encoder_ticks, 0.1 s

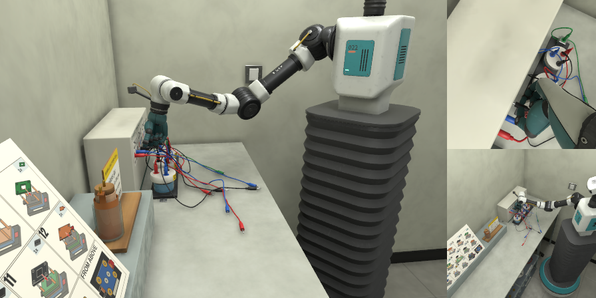R joints 35 31 71 21 -95 128, 555 -499 149, 62 29 -73, -48 -60 -64, 1, tips 17 35 107, 18 55 109, 6 46 63, -10 43 56, -22 42 51. Torso joints 452. Base. Camera 1129 409 512, -69 -65 -33, -68 73 0
2450,2401,2855,2287,963,3503,1,17,35,107,18,55,109,6,46,63,-10,43,56,-22,42,51,452,0,0,2048

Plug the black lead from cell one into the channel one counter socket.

2467,2398,2828,2279,974,3492,0,20,52,97,22,38,96,6,46,63,-11,42,56,-21,42,51,452,0,0,2048
